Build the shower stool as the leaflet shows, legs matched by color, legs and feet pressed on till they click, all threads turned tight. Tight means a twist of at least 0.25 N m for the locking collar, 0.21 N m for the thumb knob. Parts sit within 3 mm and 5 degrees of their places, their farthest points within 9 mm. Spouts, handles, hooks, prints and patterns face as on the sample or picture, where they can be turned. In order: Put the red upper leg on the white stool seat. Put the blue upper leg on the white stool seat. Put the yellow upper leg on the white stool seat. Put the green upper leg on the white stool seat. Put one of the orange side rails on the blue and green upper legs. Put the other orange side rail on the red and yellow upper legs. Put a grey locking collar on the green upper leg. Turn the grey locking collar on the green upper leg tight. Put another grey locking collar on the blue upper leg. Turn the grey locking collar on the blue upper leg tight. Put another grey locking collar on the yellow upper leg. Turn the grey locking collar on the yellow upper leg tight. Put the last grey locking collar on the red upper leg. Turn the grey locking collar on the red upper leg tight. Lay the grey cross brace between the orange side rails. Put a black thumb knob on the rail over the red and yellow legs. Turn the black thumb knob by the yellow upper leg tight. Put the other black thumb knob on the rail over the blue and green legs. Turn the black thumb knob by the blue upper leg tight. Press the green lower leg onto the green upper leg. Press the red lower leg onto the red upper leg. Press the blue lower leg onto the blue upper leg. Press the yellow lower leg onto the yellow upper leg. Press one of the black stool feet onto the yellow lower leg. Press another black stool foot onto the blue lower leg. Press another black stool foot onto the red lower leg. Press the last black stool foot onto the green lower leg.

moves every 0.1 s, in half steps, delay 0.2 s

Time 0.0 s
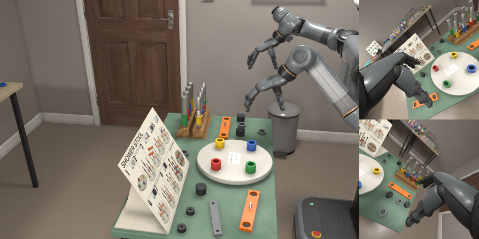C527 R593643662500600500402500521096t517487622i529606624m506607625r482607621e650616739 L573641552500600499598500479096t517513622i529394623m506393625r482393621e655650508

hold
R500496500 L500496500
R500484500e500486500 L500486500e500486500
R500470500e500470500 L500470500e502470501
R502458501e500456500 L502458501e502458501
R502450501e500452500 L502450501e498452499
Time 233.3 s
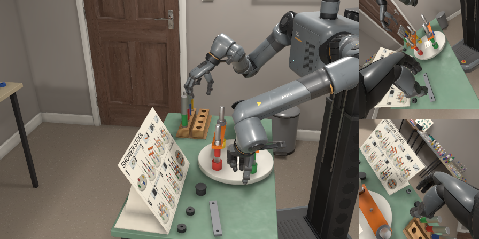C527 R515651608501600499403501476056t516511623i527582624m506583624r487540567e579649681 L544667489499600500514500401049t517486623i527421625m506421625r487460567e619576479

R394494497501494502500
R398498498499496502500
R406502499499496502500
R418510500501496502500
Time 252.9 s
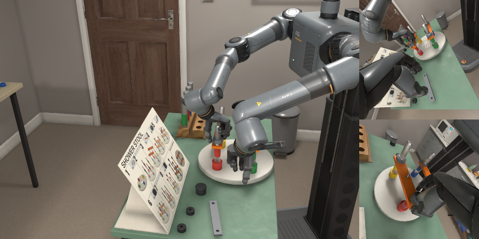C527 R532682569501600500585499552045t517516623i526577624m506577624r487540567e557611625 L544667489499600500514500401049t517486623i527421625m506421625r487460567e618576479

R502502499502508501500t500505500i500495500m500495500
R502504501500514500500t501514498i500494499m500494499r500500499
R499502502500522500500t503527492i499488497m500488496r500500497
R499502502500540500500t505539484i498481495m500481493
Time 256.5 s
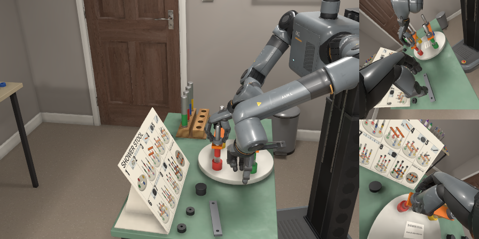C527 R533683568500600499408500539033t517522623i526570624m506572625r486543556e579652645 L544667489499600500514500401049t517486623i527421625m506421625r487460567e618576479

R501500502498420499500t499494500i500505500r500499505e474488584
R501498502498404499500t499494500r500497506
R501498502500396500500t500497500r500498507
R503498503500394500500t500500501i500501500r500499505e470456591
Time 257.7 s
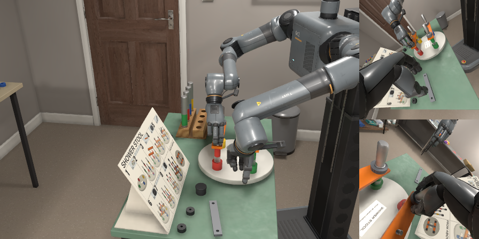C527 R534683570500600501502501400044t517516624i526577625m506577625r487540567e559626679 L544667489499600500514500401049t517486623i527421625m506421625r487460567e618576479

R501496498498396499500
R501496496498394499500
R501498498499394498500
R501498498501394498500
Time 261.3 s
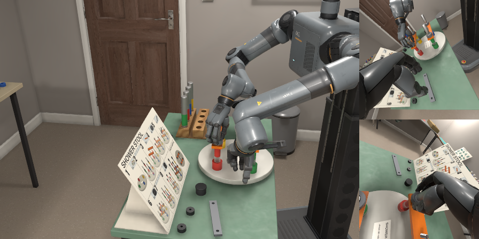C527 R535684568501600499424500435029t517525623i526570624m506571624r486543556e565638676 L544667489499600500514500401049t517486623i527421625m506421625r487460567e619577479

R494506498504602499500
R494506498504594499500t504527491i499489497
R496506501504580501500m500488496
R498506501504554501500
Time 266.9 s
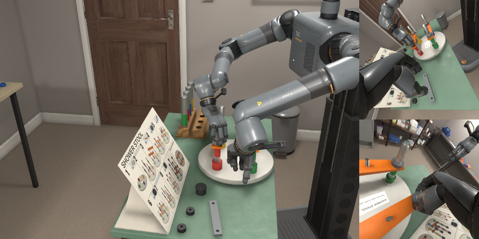C527 R534684569501600501527501404028t517526623i526570624m506572624r487541558e556625672 L544667489499600500514500401049t517486623i527421625m506421625r487460567e619577479

R499504498502600501500t503527491i499487497m500485495
R499504498502602501500t503526491r500501499
R497504497501602502500t503525491i499488496m500486495
R497506497502600501500t503524492i499488497
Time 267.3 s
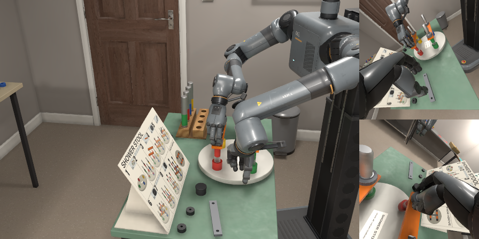C527 R535684569501600500455501411029t517526623i526570624m506572624r487542557e564634679 L544667489499600500514500401049t517486623i527421625m506421625r487460567e619577479

R496506499502600501500i499489497
R496506499504602501500
R496506499504600501500t503526491
R496506501502594499500
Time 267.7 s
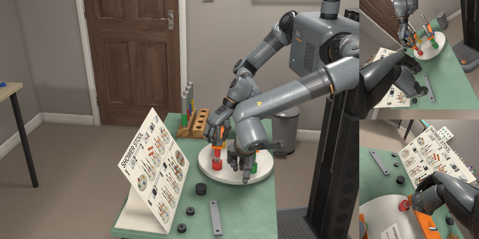C527 R534685568501600499406500465029t517525623i526570624m506571624r486543556e573649668 L544667489499600500514500401049t517486623i527421625m506421625r487460567e619577479

R496504501502582499500
R498504501504558499500t503528491i499488497m500486496
R499504502504526499500
hold
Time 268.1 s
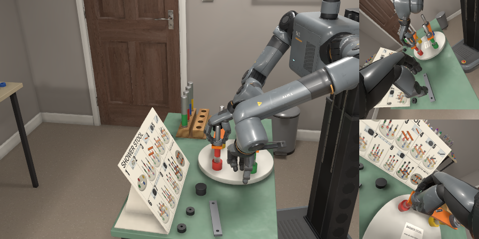C527 R534684567500600499404501529029t517525623i526569624m506571624r486543556e580654649 L544667489499600500514500401049t517486623i527421625m506421625r487460567e619577479

hold
R499502502500500500500t502514497i500494499m500493498
Rt500501500i500499500m500499500
R499502502502500499500t500499500i500501500m500501500
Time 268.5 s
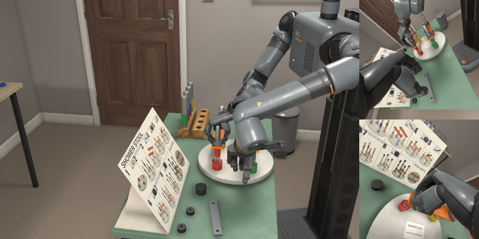C527 R534684567500600499406500535029t517525623i526569624m506571624r486543556e581654645 L544667489499600500514500401049t517486623i527421625m506421625r487460567e619577479

R499502502502496499500t500499500i500502500m500502500
R501500502501470498500t500499500i500502500m500502500
R501500502500442500500t500499500i500503500m500503500
R501500502500420500500t500493499i501506500m500505500r500499504
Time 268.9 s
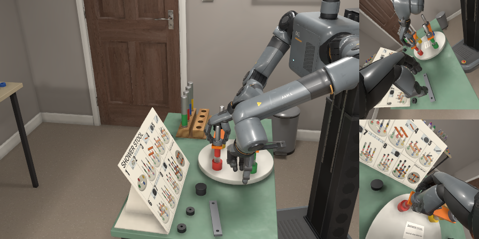C527 R534685567500600500405500531034t517522623i526571624m506573624r486543556e581654645 L544667489499600500514500401049t517486623i527421625m506421625r487460567e619577479

R503500503500404500500t499493499i500504500m500503500r500499505e471478596
R503500503498398499500t499495500m500501500r500500506
R501500502499398498500t500499500r500499505
R501498502499398498500r500499505e463448574
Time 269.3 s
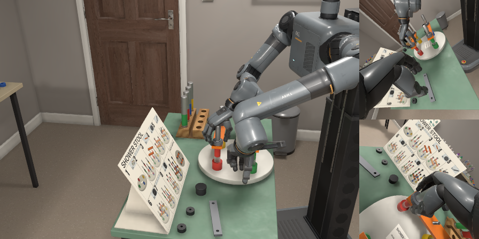C527 R534685568500600501404500471045t517516623i526576624m506577624r487542560e577652661 L544667489499600500514500401049t517486623i527421625m506421625r487460567e618577479

R501496502498398499500t500502500i500501500
R499496502498398499500
R499498502498398499500
R497498503499400498500
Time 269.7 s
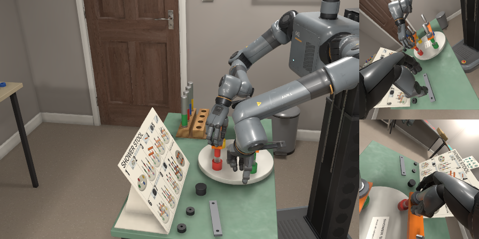C527 R535685569500600501450501413044t517516623i526577624m506577624r487541566e569642677 L544667489499600500514500401049t517486623i527421625m506421625r487460567e618577479

R495498503499402498500
R496496501499402498500
R501496498499402498500
R501496498499398498500
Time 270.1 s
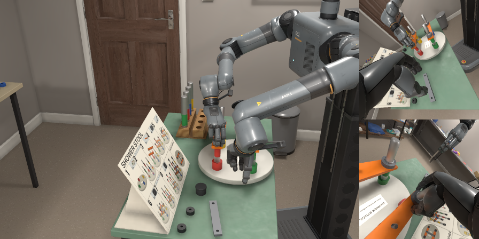C527 R534685570500600501522501402044t517517623i526577624m506577624r487541566e558626676 L544667489499600500514500401049t517486623i527421625m506421625r487460567e619577479

R498496499499398498500
R499498498499398498500
R501498498498398499500
R501498498500398500500
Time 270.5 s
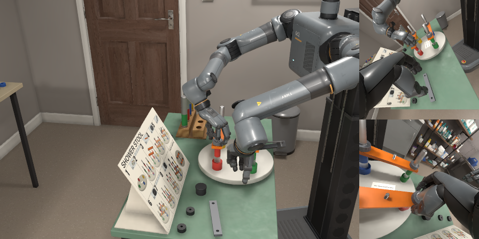C527 R533685570500600500582500443044t517517623i526577624m506577624r487541566e553622659 L544667489499600500514500401049t517486623i527421625m506421625r487460567e619577479

R499498498500400500500
R501498496500410500500
R501498496502424501500e517466424
R500498500502454501500
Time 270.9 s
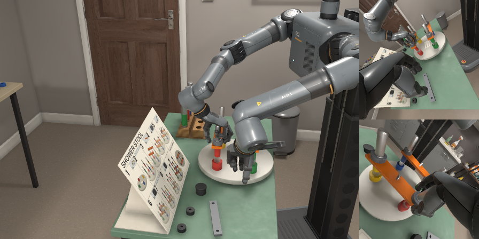C527 R533685569501600499599499514044t517517623i526577624m506577624r487541566e554617636 L544667489499600500514500401049t517486623i527421625m506421625r487460567e619577479

hold
R499500502
hold
Rt500502500i500499500m500498500
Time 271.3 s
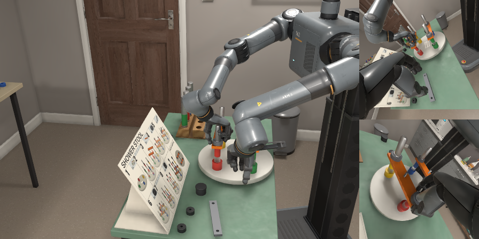C527 R533685569501600500591499541044t517517623i526577624m506577624r487541566e556613627 L544667489499600500514500401049t517486623i527421625m506421625r487460567e619577479

R501498498500504500500t500507500i499493500m500492500
R501498498500508500500t500503500i500495500m500496500
R499500502500516500500t501510499i500496500m500496499
R499500502500524500500t502523494i499491498m500490496r500500497
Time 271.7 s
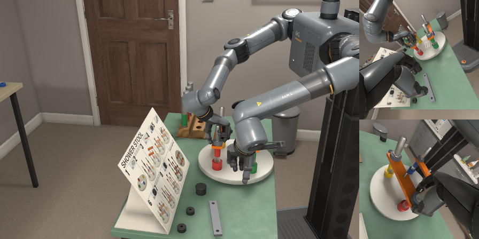C527 R533684569501600500592499539036t517521623i526573624m506573625r487541566e556613626 L544667489499600500514500401049t517486623i527421625m506421625r487460567e619577479

R499500502500538500500t504536486i499483495m500482493
R502500501500556500500t505538484i499481495m500480492r500500497
R502500501500576500500t505539483i498479494m500477491r500500497
R504502501500588500500m500476491
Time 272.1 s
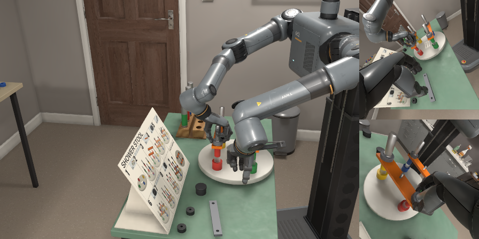C527 R533685569501600500599499516029t517527622i526571624m506573624r487541563e555614631 L544667489499600500514500401049t517486623i527421625m506421625r487460567e619577479

R504502501500594500500m500477491r500500497
R502502501500594500500t504536485i499482495m500479493
R500502500500596500500t504534486i499484495m500481493r500501497
R500504500500596500500t504531488i499485496m500482494
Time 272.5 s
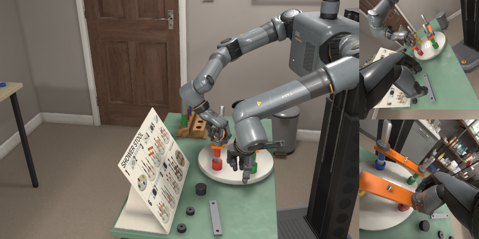C527 R534685570500600500588500453028t517526623i526570624m506572624r487541560e552619650 L544667490499600500514500401049t517486623i527421625m506421625r487460567e618577479

R501504498500596500500t503530489m500483494r500501498
R501504498500594500500t503529490i499486497r500501498
R499504498500596500500t503528490m500484494
R499504498500596500500t503527491i499487497m500484495
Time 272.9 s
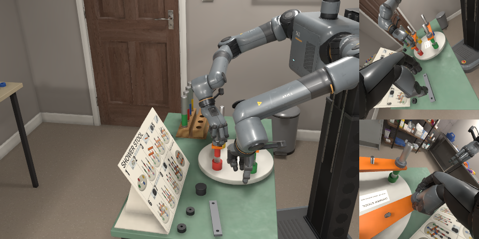C527 R534685569501600501535500406029t517526623i526570624m506572624r487542557e555623670 L544667489499600500514500401049t517486623i527421625m506421625r487460567e619577479

R499504498502594501500t502526491m500485495
R499506498502592501500i499488497
R499504498501574502500t502525492m500486495
R498506499501550502500t503524492i499489497
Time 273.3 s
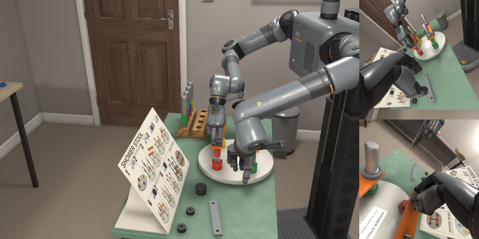C527 R535685569502600500466501406029t517526623i526570624m506572624r486543556e561629679 L544667489499600500514500401049t517486623i527421625m506421625r487460567e619577479

R496506499502536501500
R496504499502534501500
R498504499502534501500t503526491i499489497
R498506499502534501500t503528491i499488497m500485495
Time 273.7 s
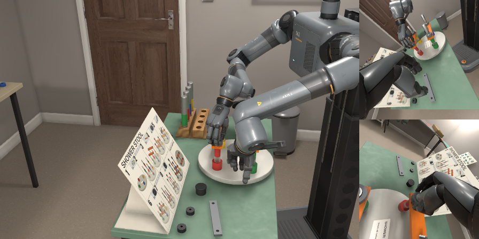C527 R535685568501600499434500424029t517525623i526569624m506572624r486543556e567639677 L544667489499600500514500401049t517486623i527421625m506421625r487460567e619577479

R498504501502532501500
R498504501502534501500
R496506501502534501500
R495504503502534501500t507528491i499489497
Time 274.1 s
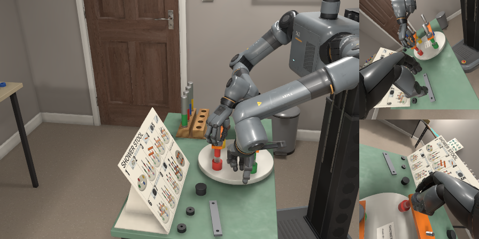C527 R535685568501600499418500443029t514525623i526569624m506572624r486543556e570644673 L544667489499600500514500401049t517486623i527421625m506421625r487460567e619577479

R497504503502534499500
R497504503502534499500t510527491i499491497
R496504505502528501500
R496504505502520501500t513527492
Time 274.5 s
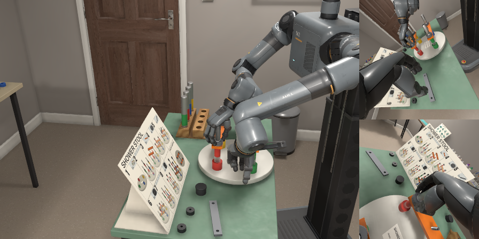C527 R535685567501600499407500463029t511525623i525568624m506573624r486543556e572648667 L544667489499600500514500401049t517486623i527421625m506421625r487460567e619577479

R499500502500494500500
Rt515528491i499492498
R499500502
hold
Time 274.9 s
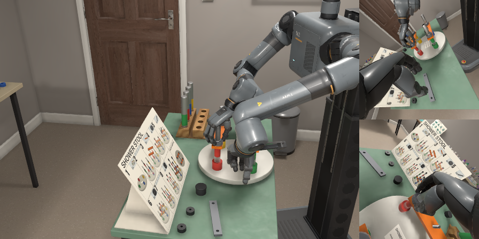C527 R535685567500600499406500466029t511525623i525568624m506573624r486543556e573649665 L544667489499600500514500401049t517486623i527421625m506421625r487460567e619577479

hold
L500474500
Rt514529491i499490498 L500448500
R500500500 L502426501
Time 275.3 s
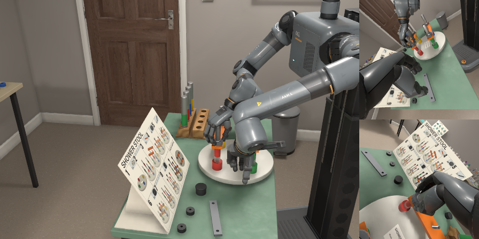C527 R535685567500600499406500466029t512525623i525568624m506573624r486543556e573649666 L544667489499600500514500401049t517486623i527421625m506421625r487460567e618577479

L502418501
Rt515528491 L500428500
L498448501
Rt515526491i499491497m499485495 L499474502
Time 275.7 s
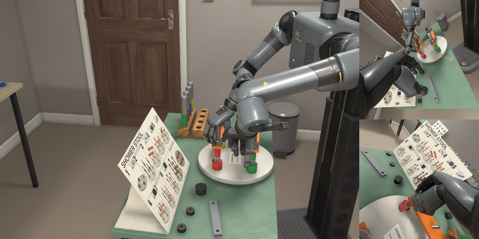C527 R535685567500600499406500466029t513525623i525568624m506573624r486543556e573649666 L544651489499600500514500401049t517486623i527421625m506421625r487460567e624573479

L500492500
Rt513526492i499492498
Rt513527491
Rt513529490i499490498m499484495
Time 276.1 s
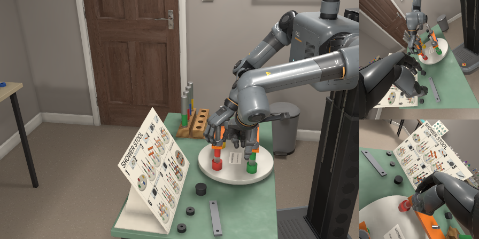C527 R535685567501600499406500466030t515525623i525568624m506573624r486543556e573649666 L544646489499600500514500401049t517486623i527421625m506421625r487460567e626572479

L498502501
R499500502t512528490 L496502505499498498500
Ri499491497 L495504509497498495500
Rt512527491 L492508514494498494500
L490510518492496493500e490510499
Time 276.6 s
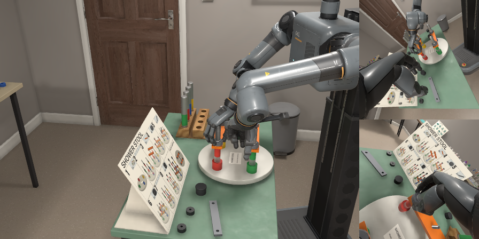C527 R535685567500600499406500466030t516525623i525568624m506573625r486543556e573649666 L544646490500600499514499401049t517486623i527421625m506421625r487460567e626572479

L487510521490492491500e490518497
R500500500t512528491 L486512525490490491500e487524496
L482512530490490493500e487526496
Rt512529490 L480512532490486493500e489528497
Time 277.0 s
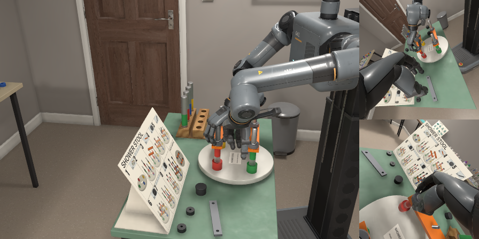C527 R535685567500600499406500465030t516525623i525568624m506573625r486543556e573649666 L542648493507600493518492402049t517486623i527421625m506421625r487460567e623574479

L479512535489484495500e487532496
L479510535490480497500e491536495
L479508535492476500500e495542494
L477502533493474502500e502546494
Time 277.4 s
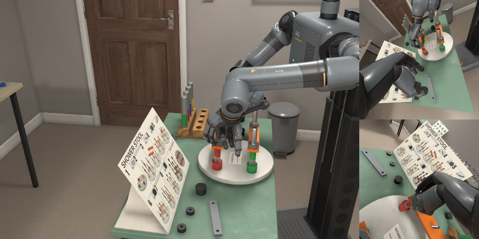C527 R535685567501600499406500466030t516525623i525568624m506573625r486543556e573649666 L537651500513598486528483406049t517486623i527421625m506421625r487460567e620580478

L476498530496470505500e504544495
L478492525498468506500e510546495
Re501502496 L480486519501464509500e516546496
Re499502496 L481482509503462511500e522544496
